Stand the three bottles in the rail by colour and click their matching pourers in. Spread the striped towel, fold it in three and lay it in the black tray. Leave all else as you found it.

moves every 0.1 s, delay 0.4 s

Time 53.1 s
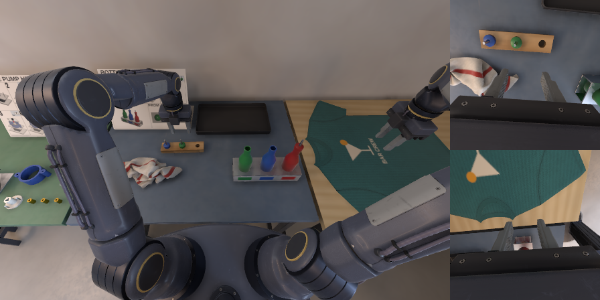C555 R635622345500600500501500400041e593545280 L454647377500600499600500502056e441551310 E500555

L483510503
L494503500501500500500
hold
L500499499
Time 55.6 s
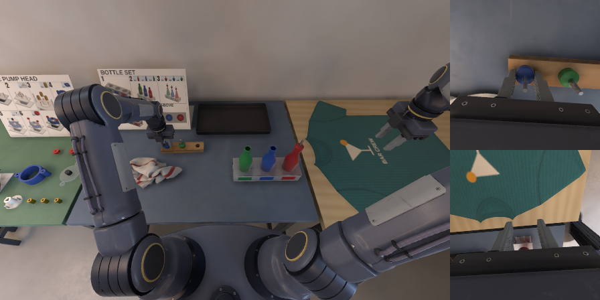C555 R635622345500600500501500400041e593545280 L431680383500600500600500501030e432569324 E500555

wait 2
L499484499
L500467499
L504452498
L511448496
L524451492
L536460488
L545467486
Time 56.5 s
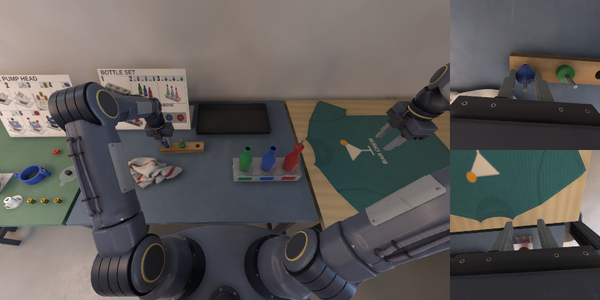C555 R635622345500600500501500400041e594545280 L431674382500600500600500501030e432565321 E500555

L549471485
L550474484
L550474485
L549474485
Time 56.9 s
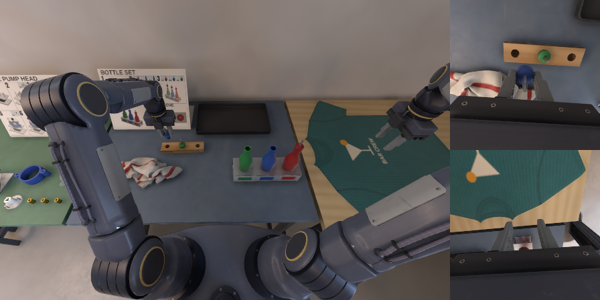C555 R635622345500600500501500400041e594545280 L438656381500600500600500501030e436555313 E500555

L549474485
L549475484
L551475484
L551478484
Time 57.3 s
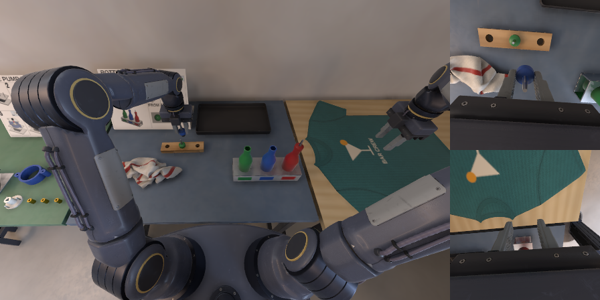C555 R635622345500600500501500400041e593545280 L460643374499600500600501502030e443548307 E500555

L552483484
L554488484
L554492483
L555496482
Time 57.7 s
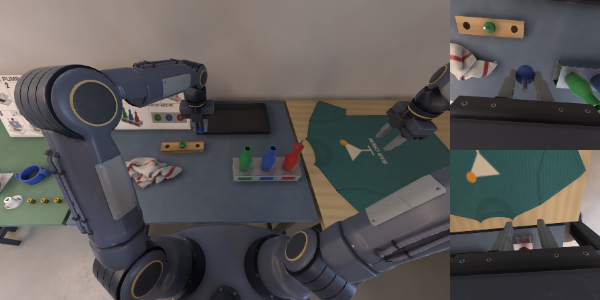C555 R635622345500600500501500400041e593545280 L481633368499600500600501502030e451545302 E500555

L555499482
L555501483
L554501483
L555502483
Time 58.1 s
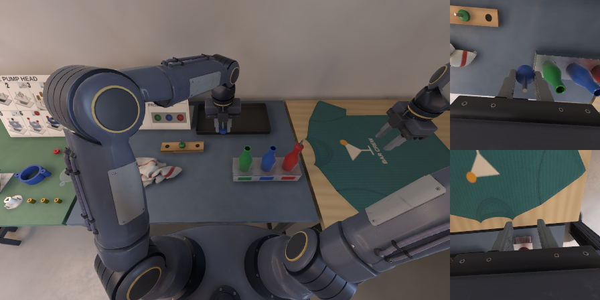C555 R634622345500600500501500400041e593545280 L503628362499600500600501502030e460545301 E500555

L554501484
L546501485
L534501488
L519500493
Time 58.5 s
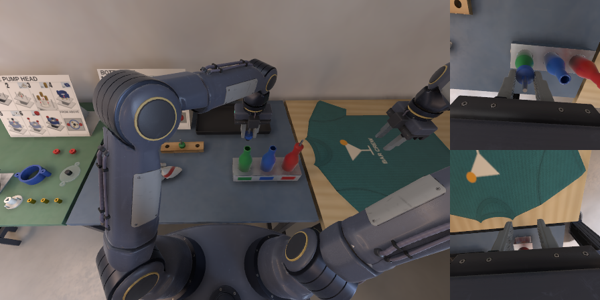C555 R634622345500600500501500400041e593545280 L527628356499600500600501502030e474548302 E500555

hold
L499499499
hold
L499500499
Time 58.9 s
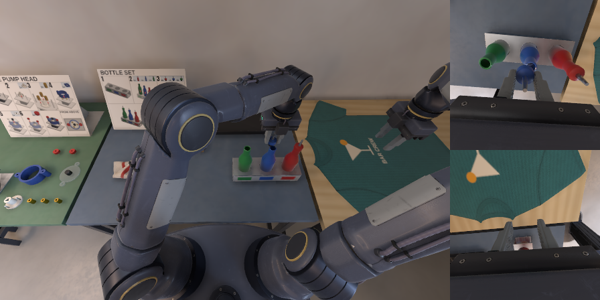C555 R634622345500600500501500400041e593545280 L544629351499600500600501502030e486553302 E500555

L499505500
L498512500
L497516500
L497516499
